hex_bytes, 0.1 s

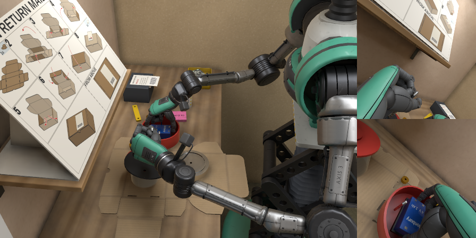R -65 795 937, -1 100 0, -100 -1 4, 53, tips 15 0 124, 15 92 126, 6 45 63, -10 43 56, -22 42 50. L -85 614 735, -1 17 98, 97 25 -3, 0, tips 9 -38 125, 20 -38 72, 6 -37 71, -9 -37 59, -22 -38 55. Base. Camera 839, 0 62 78, 100 0 0

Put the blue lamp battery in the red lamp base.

80180379580080080064180080080080080080080080081D8007F88227FF7FE815800800800800800800FFF800800800800800800800800800800800800800800800800800800
